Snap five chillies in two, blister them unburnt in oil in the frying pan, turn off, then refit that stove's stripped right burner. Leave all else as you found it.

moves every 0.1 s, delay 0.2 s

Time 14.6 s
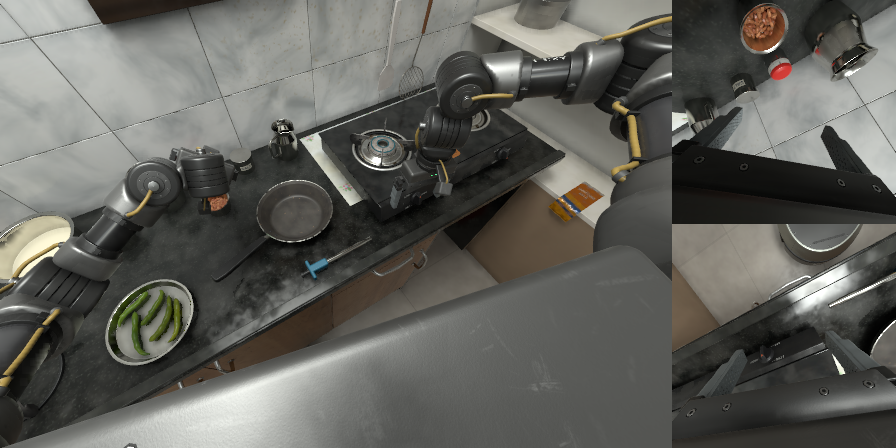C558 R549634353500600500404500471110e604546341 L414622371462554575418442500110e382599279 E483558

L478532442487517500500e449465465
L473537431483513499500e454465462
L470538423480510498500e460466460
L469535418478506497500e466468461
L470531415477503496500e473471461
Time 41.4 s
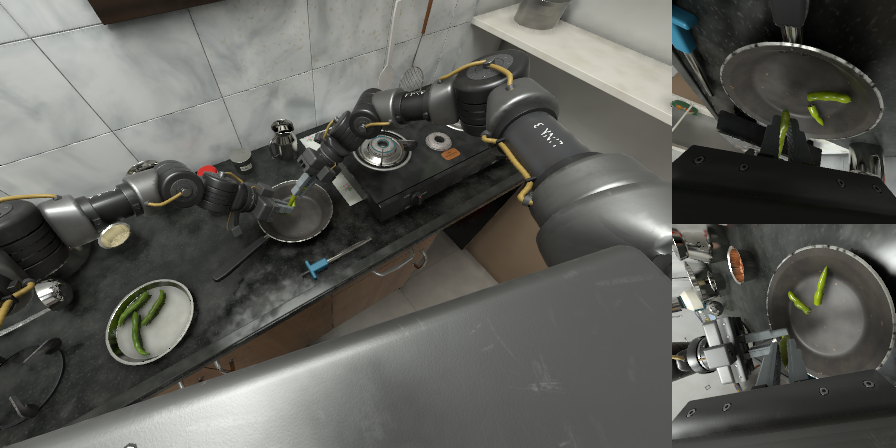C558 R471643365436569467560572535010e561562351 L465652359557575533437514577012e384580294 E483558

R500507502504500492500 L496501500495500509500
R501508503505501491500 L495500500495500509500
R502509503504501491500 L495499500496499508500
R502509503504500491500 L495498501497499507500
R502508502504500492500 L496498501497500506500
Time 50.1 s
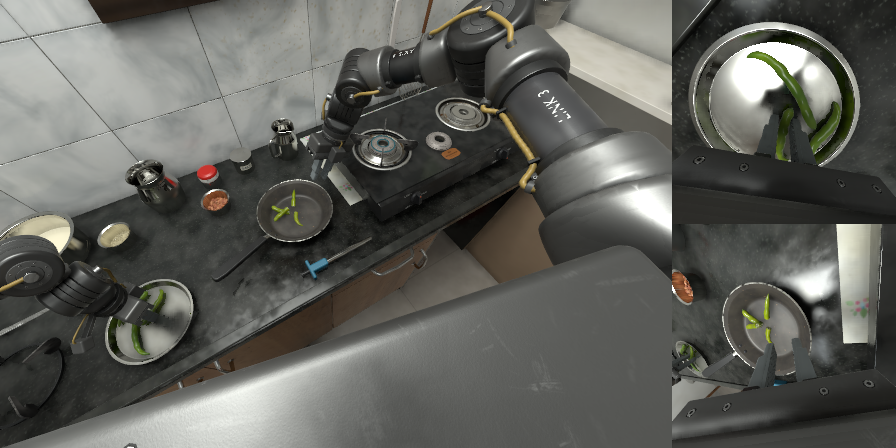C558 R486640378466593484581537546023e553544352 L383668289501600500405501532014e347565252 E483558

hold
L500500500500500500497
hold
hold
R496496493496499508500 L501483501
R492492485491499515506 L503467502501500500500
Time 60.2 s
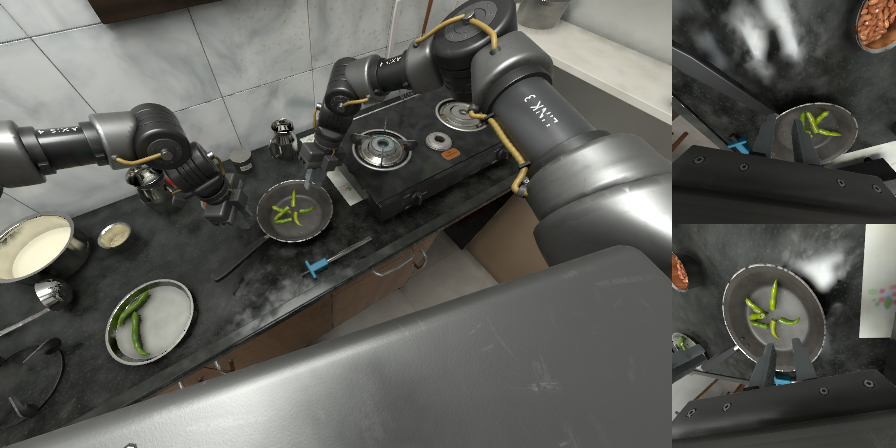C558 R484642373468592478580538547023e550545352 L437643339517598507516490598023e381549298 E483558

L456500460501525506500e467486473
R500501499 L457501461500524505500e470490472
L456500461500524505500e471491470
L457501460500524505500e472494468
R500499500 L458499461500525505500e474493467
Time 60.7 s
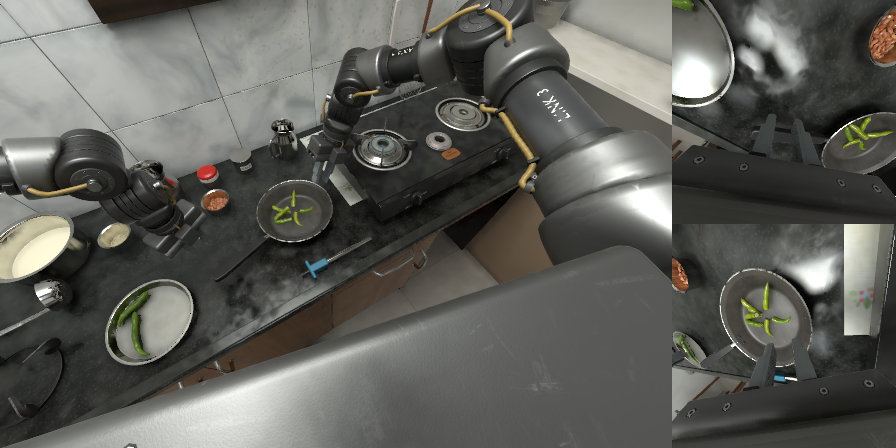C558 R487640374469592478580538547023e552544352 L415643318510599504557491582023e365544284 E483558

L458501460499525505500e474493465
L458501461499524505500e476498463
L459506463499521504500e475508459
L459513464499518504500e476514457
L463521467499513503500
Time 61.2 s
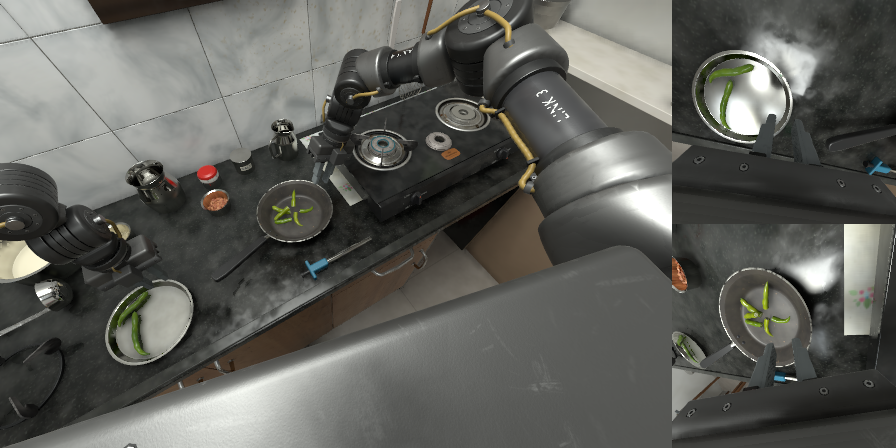C558 R487640374469592478580538547023e552544352 L393644299503600501586497551023e351543264 E483558

L467528469499510502500e484520463
L474525476500506501500e488523466
L481518483500503501500
L490510491
hold
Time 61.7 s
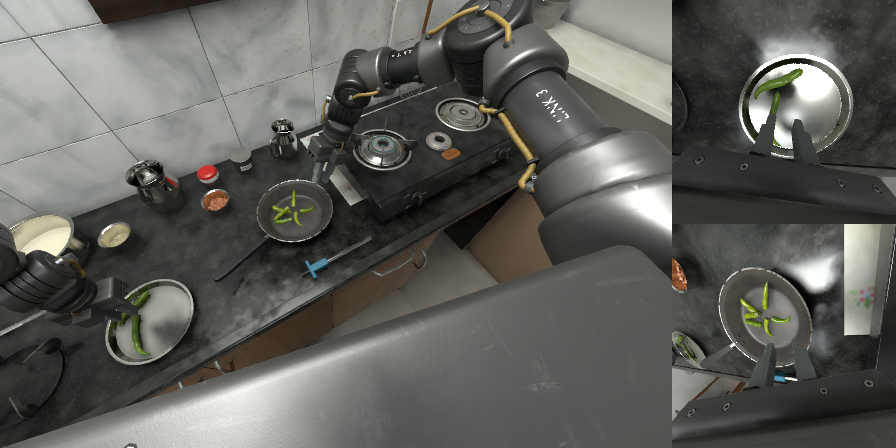C558 R487641374469592478580538547023e552544352 L378655285500600500593500537023e344552247 E483558

hold
hold
hold
L499510499
L498519499500498500500
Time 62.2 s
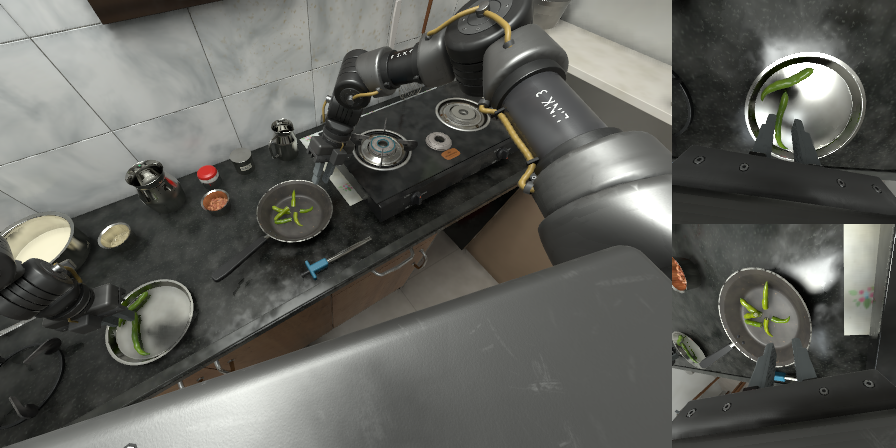C558 R487641374469592478580538547023e552544352 L377656284500600500593500537023e344553246 E483558

L498524498
L499521500
L500518500500499500500
L501514500
L500508499
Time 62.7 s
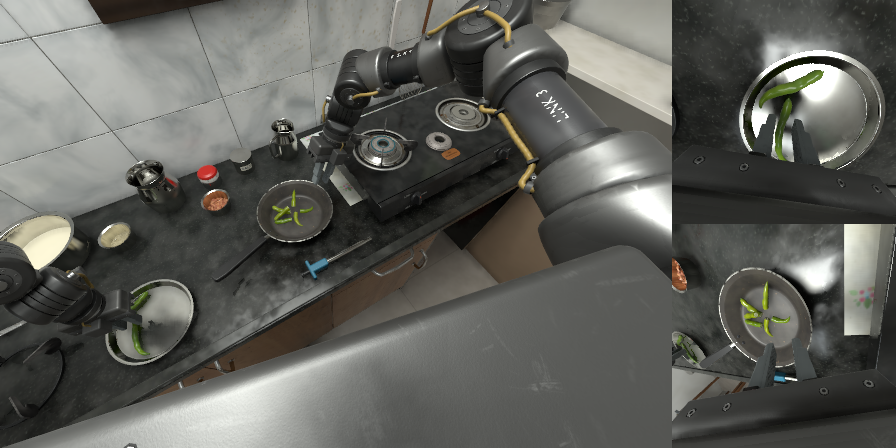C558 R487641374469592478580538547023e552544352 L377666284500600499592500539023e345559248 E483558

L500503499
hold
L500500500500500500497
hold
hold
L500500500500500500497
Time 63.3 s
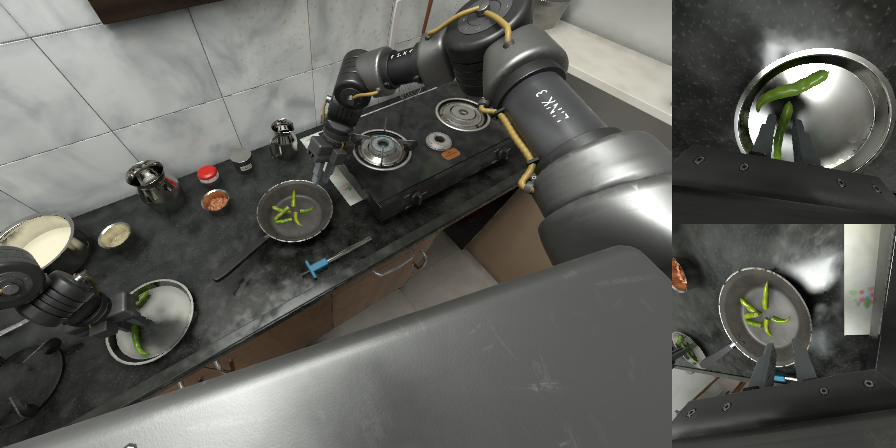C558 R487641374469592478580538547023e552544352 L376669284500600499592500540022e345560248 E483558

hold
L500499500500500500497
hold
L500500500500500500497
hold
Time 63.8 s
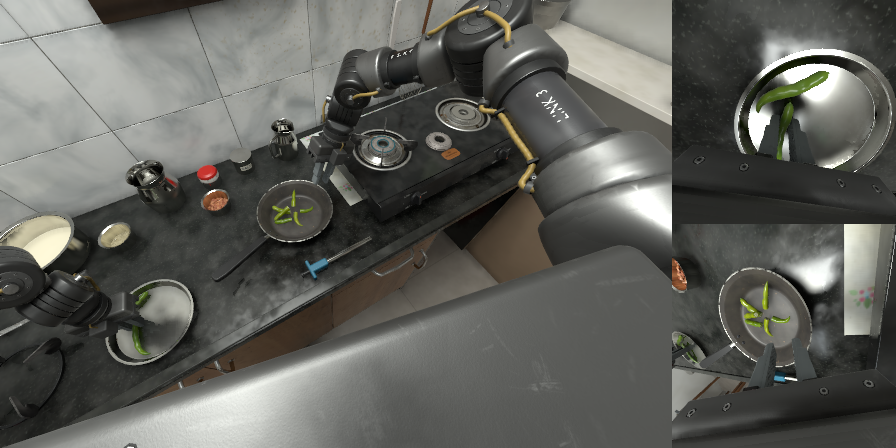C558 R487641374469592478580538547023e552544352 L376668284500600499592500540014e345560248 E483558

L500500500500500500497
hold
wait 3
R498494495496500507500 L501485501
R495488489492501515506 L503469502501499500500
R495484485489502521500 L506456505501498499500e495474493
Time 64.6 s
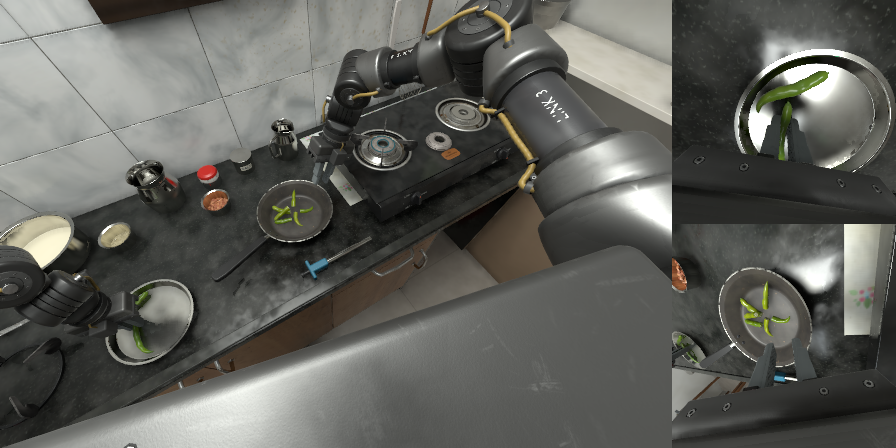C558 R487641374468592478579539547023e553544352 L376668284500600499592500540012e345559248 E483558

R495482484489502522513 L511454507500496498500e497475497
R496484486490501520500 L516458512500492496500e499478502
R495487490492501517500 L521468518501489494500e502485508
R496493495495500510500e513511499 L528481524501485491500e505492515
Re505505498 L535489530501481489500
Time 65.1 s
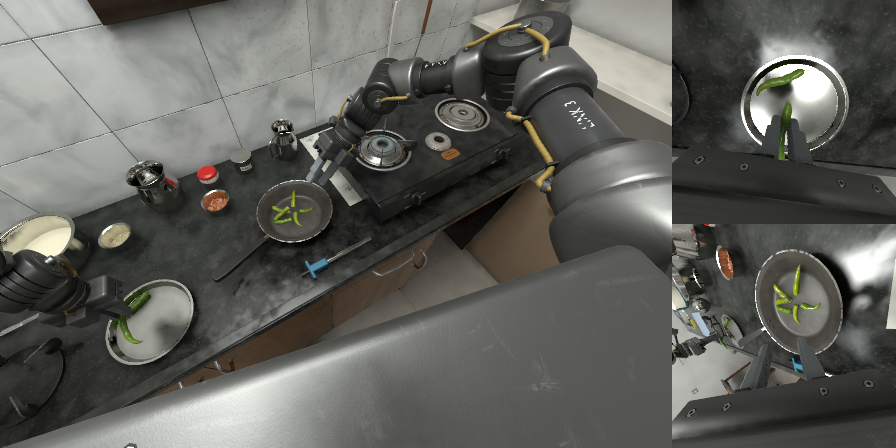C558 R484633367440572465562570536036e571553352 L381647288504600501588496547012e343549247 E483558

L541495534501479488500
L545497538502477487500
L546499539502476486500
L545499538502476486500
L545499538502477486500e512512523
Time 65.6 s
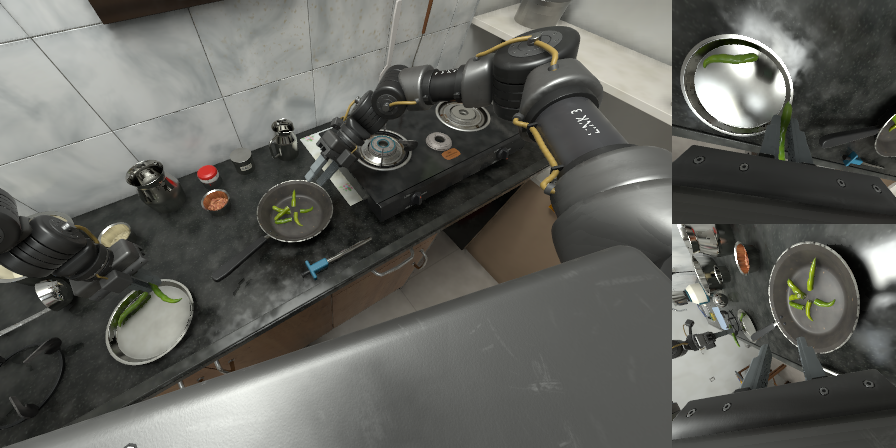C558 R483632366436567463558574534036e572554351 L401643304522597508564479574012e348551259 E483558

L544499538501478486500
L544498538499479485500
L545498538497480485500
L544498537496481485500
L544499538496481484500
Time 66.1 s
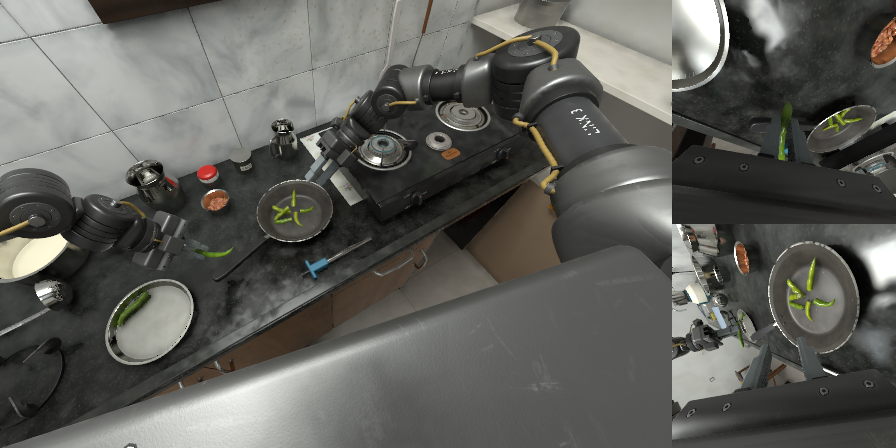C558 R483631366436567463558574534036e572554351 L424642324540589520524469592012e356558271 E483558

L544499538496481484500e520521521
L544499537496482485500e522521521
L543502537497484486500e525521522
L541508536498487489500
L537516534499492494500
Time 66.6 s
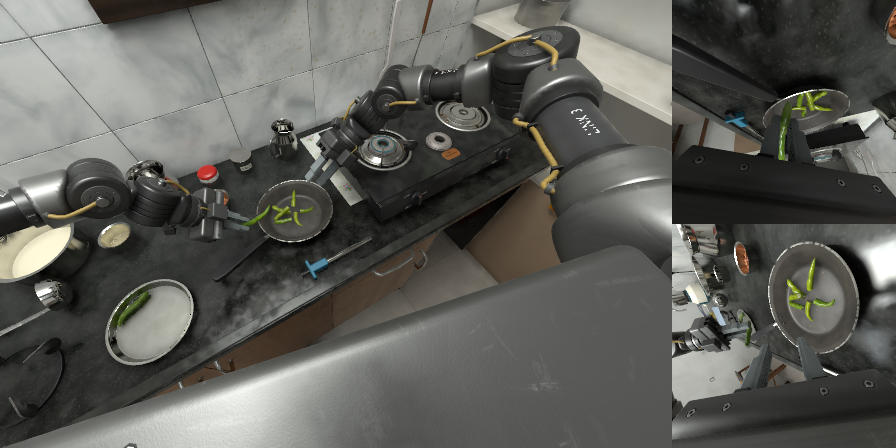C558 R483631366436567463558574534036e572554351 L446642343555579529485475596012e367569283 E483558

L535522531500496497500
L527521524
L519516516
L509508508
hold
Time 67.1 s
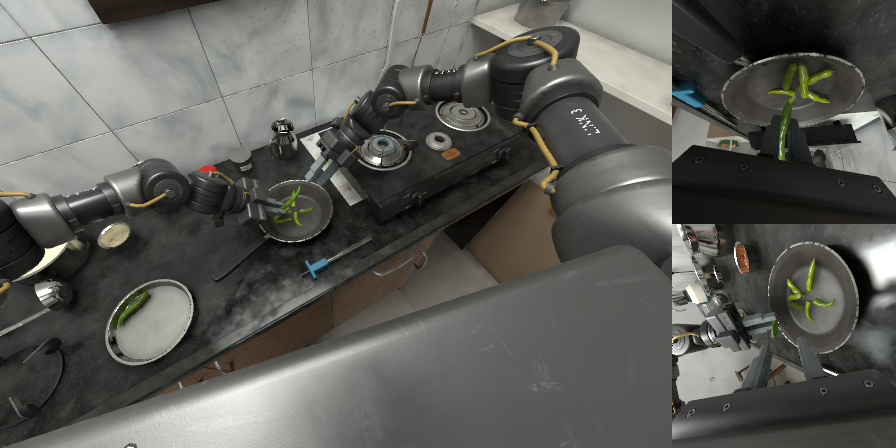C558 R483632366436567463558574534036e572554351 L463650358558574533474479594012e382578293 E483558

L499500500
hold
hold
R492508497498498500500 L500500500500500500497
R484516494496496500496
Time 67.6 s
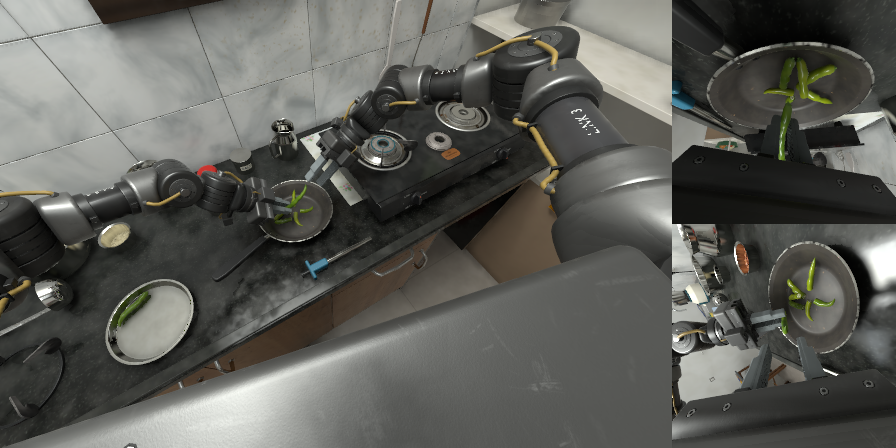C558 R483632366436567463558574534036e572554351 L465652359558574533474478594012e384579294 E483558

R478521491496496499500
R479520490497498499496
R482518489499499500496
R487514490500500501496
R493507495
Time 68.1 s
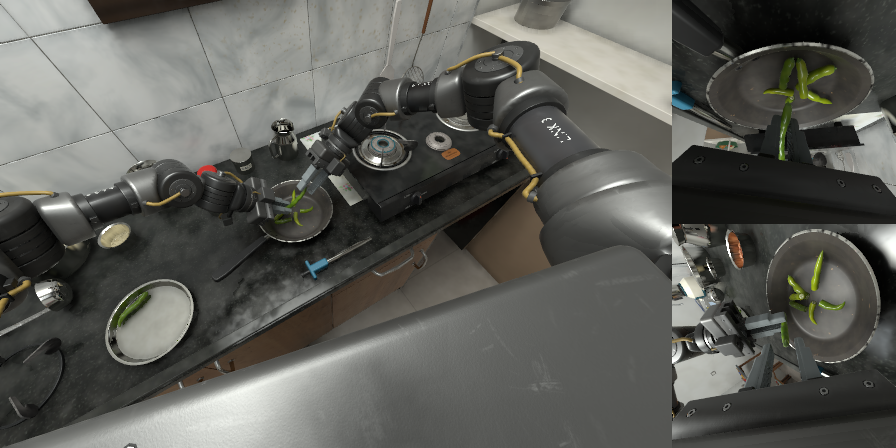C558 R475640362438565456557576532028e561562351 L465652359558574533474478594011e384579293 E483558

hold
hold
R500500499500500499496
hold
R501500500500500500496
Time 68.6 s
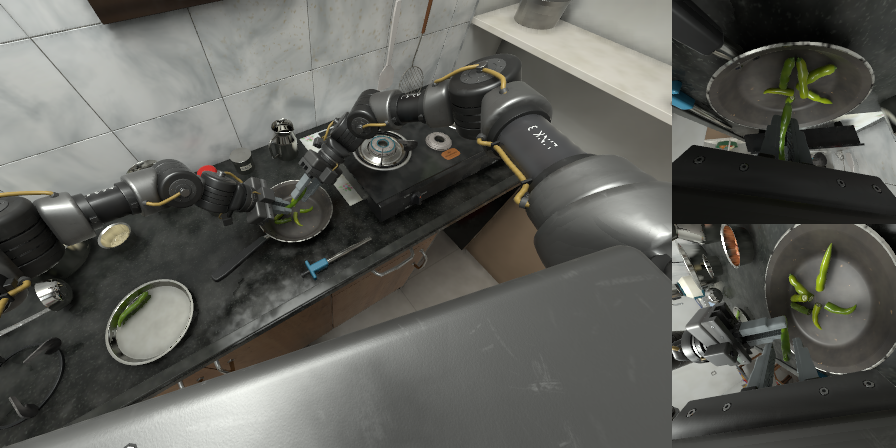C558 R472643361438565456556576532022e559563351 L465652359558574533474478594011e384579293 E483558

R501500500
R500500500500500500496
hold
R500499500500500500496
hold
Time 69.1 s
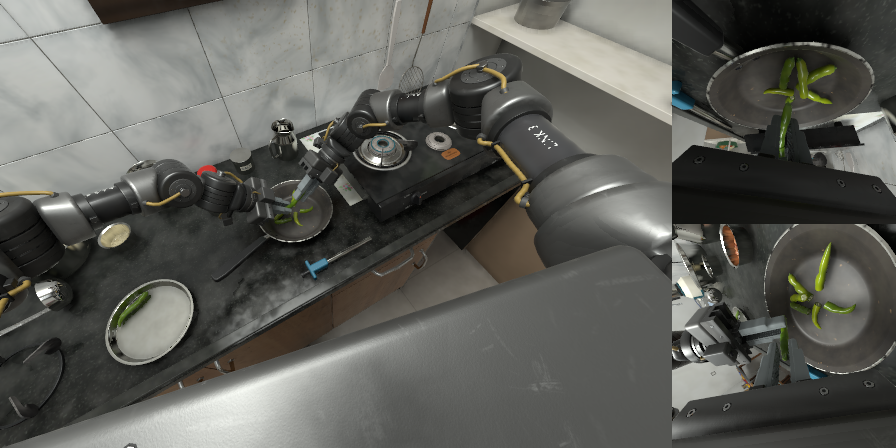C558 R472643361438565456557576532014e559563351 L465652359558574533474478594011e384579293 E483558

R500500500500500500497
R500500500
hold
R500502500501500498497 L499501499498500503500
R501504500503500495500 L498501498496500505500
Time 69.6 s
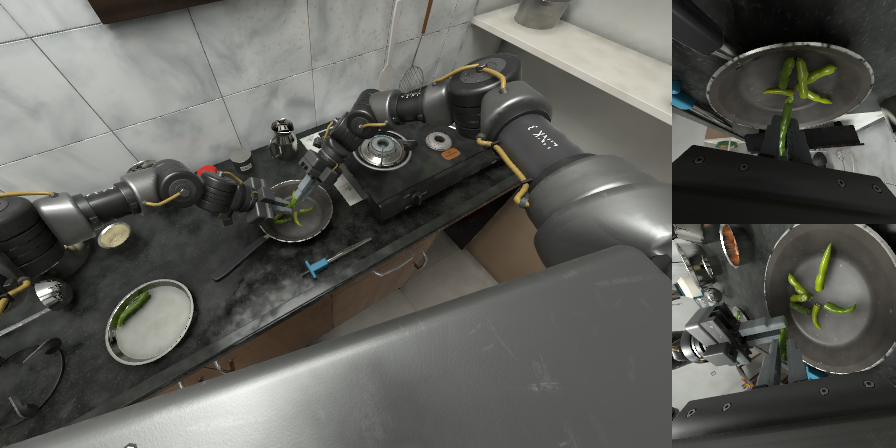C558 R472643361438565456557576532010e559563351 L465652359558574533474478594011e384579293 E483558

R501506500505499493500 L497501498495500508500
R501507500506499492500 L496501498495501509500
R502508501505500492500 L496500498495501508500
R502509501505500492500 L496499498495500507500
R502509501505500492500 L496499497495500507500
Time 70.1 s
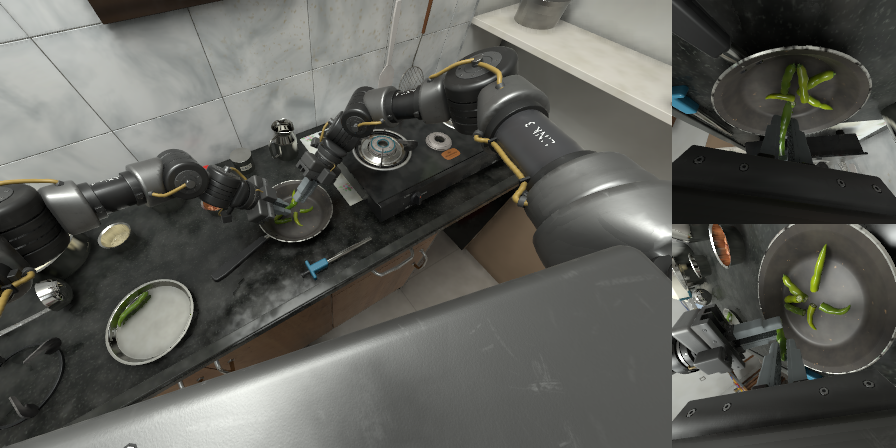C558 R472645360444573460562569538010e555560352 L464652359550582527477482596011e388574298 E483558

R502508501505500493500 L496497498496500506500
R502508500504500494500 L497497498497500505500e508488508
R501506499503500495500 L498498499497500504500
R500505499503500495500 L499498499497500504500
R500505499503500495500 L499498499497500504500
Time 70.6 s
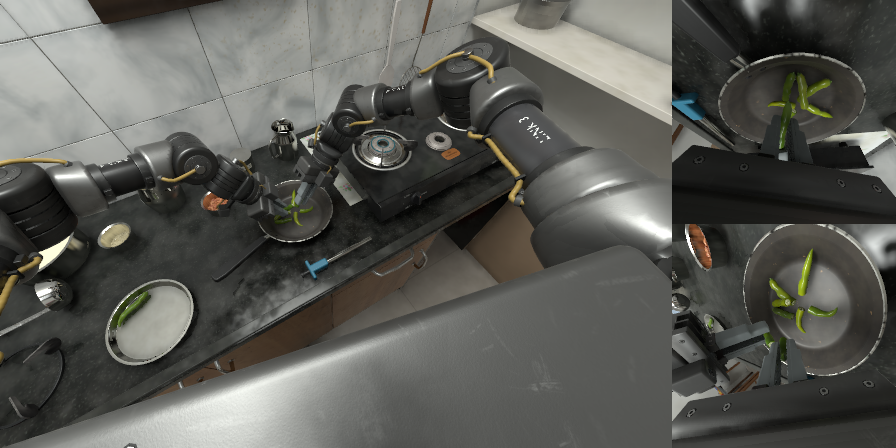C558 R473648361452581465569559542010e551558352 L462652357540589521479487597011e393568302 E483558

R500506499503500496500 L499498500498500504500
R500506498502500496500 L499498499498500504500
R500507499502500496500 L500497499498500504500
R499508499503500495500 L499495499497500504500
R499509499503499495500 L498494500497500504500
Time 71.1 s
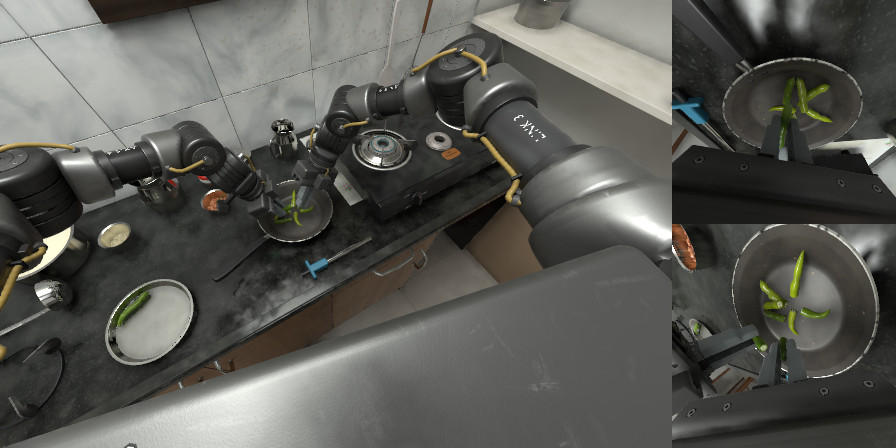C558 R474651361459586469573552545010e548557351 L461652356533593516480490598011e397565305 E483558

R498509498503499495500 L498493500497500504500
R499511498503500496500 L499491500498500504500
R500511499502500497500 L498490499498500504500
R501510500502500498500 L500489500
R500508499 L500489502499500501500
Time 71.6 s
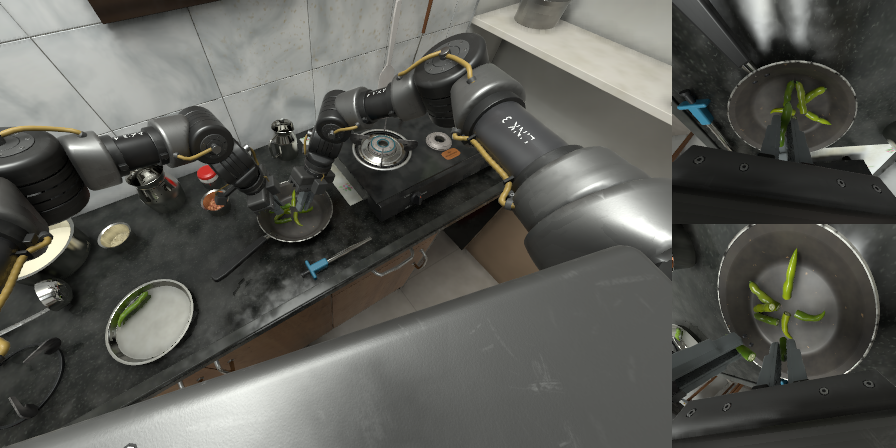C558 R474656361466590473577543547010e543558351 L460648356526596511481493598011e401560307 E483558

R499505499500500499500 L500493501
hold
R500500500
hold
hold
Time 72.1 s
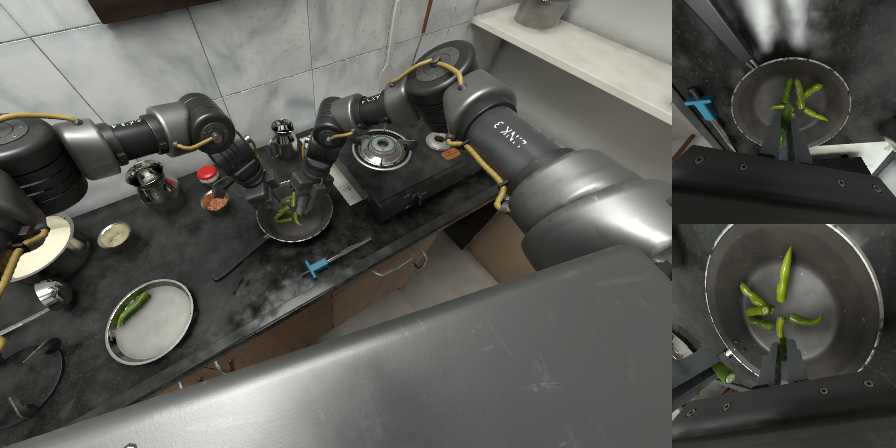C558 R473658360468591474577541548010e541559350 L459645357525596510481494598011e402558308 E483558

hold
R499502501 L501513498
R497504502 L501526496
R496506502 L501535493
R497506503 L501535494
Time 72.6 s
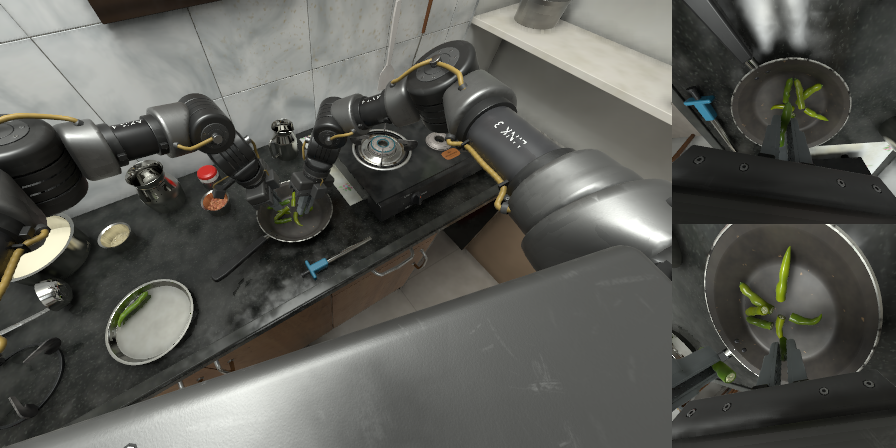C558 R473659361468591474577541548010e541560350 L459648356525596510481495598011e402562308 E483558

R498505502 L501532494
R498503501501500500513 L502525495500500500512
R499502500 L501514497
L500506498
R500500500
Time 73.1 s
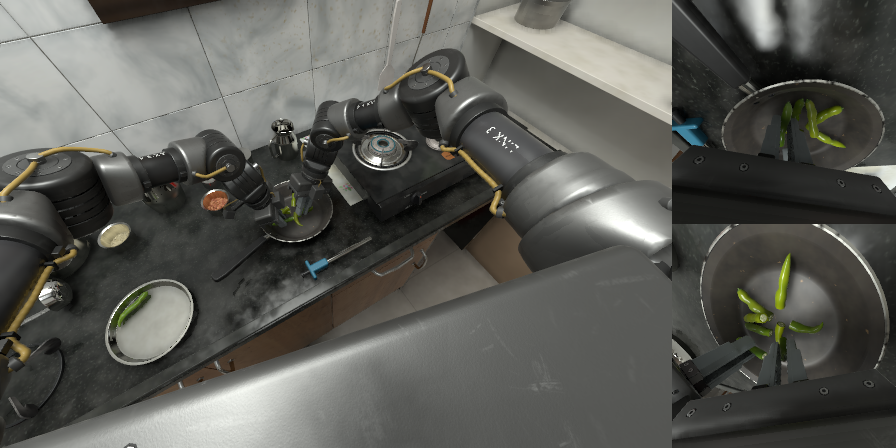C558 R472661362468591474577541548010e539561349 L460663353525596510481495598015e404571306 E483558

hold
hold
hold
R503489502 L499484499500501500500e496486502
R506478505 L496469497501502501500
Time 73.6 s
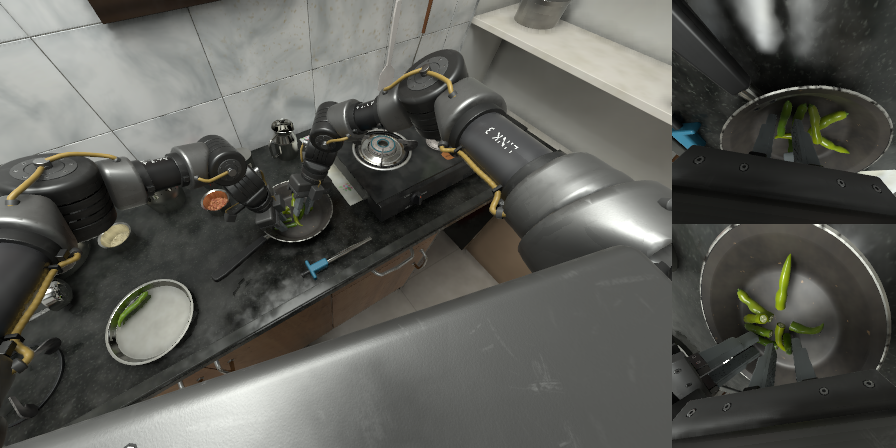C558 R472662362468591474577541548023e539561349 L460664353525596510481495598023e404571306 E483558

R508469507 L492458495501505501500
R510470506 L488459491501509502500
R513472508e513475504 L480465487502516503500
R516476509 L471475482503523504500
R521481511 L463487476504530505500
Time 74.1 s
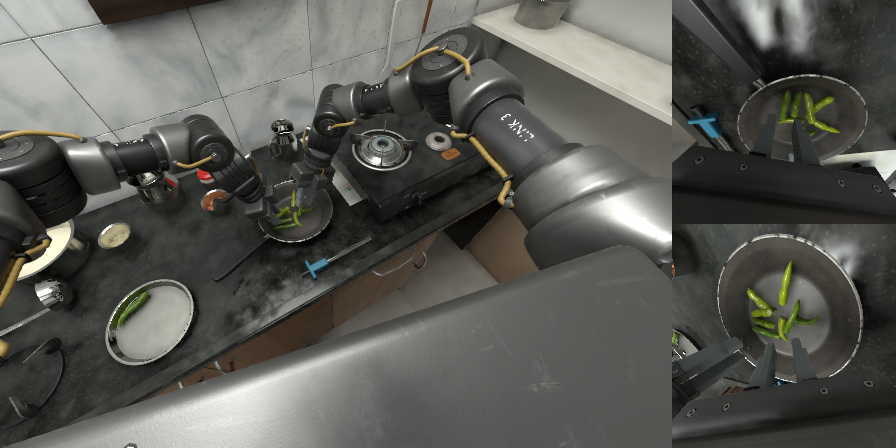C558 R476650364468591475577541548023e545551351 L456648351523597510491492599023e396558306 E483558

R524484512 L457494473505536506500e469477485
R524487512 L454499470505540507500e469479483
R520490510 L453500470505540507500
R512495505 L453500470505540507500
R504498502 L453500470504540507500
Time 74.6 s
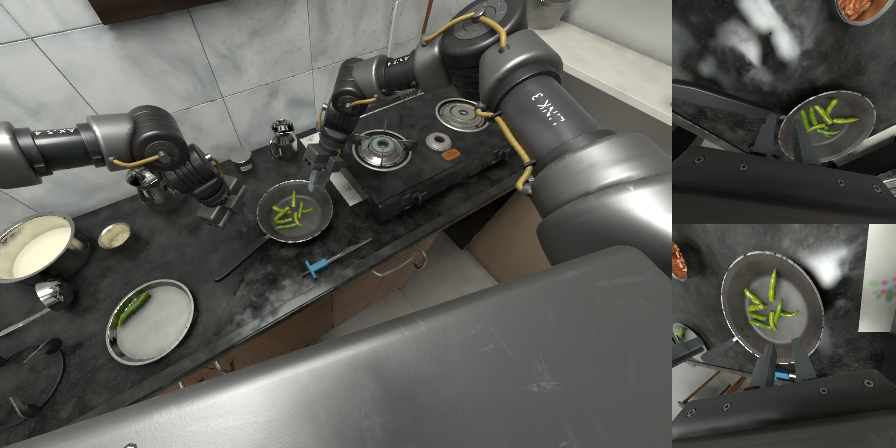C558 R486642370468591475577541548023e553544352 L436643338518598506548486586023e380548297 E483558

L453500470503540506500
L453501470502540506500
L452500470502541505500
L453500470501541505500
L454500470501540505500e475497469
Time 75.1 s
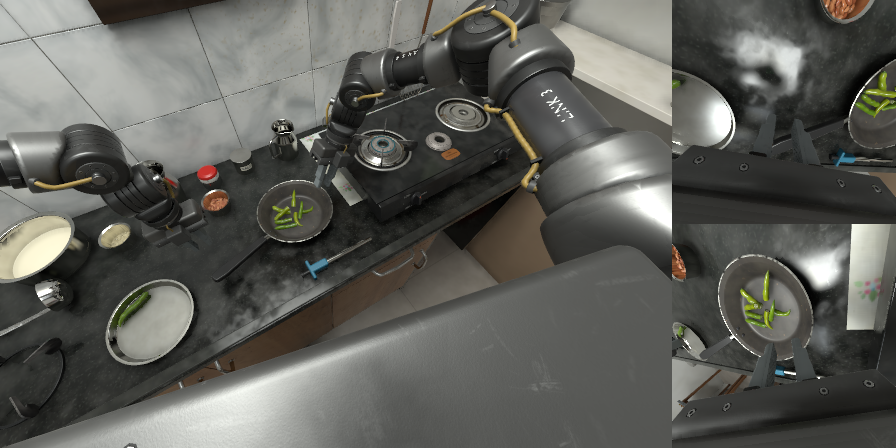C558 R488641371468591474577541548023e554544352 L412644322510600502594490533023e365542284 E483558

L454502470501539505500e475499467
L455507472501534505500e475509465
L458512473500528504500e478514466
L461522475500521503500e481521468
L465527478500515502500e485523472
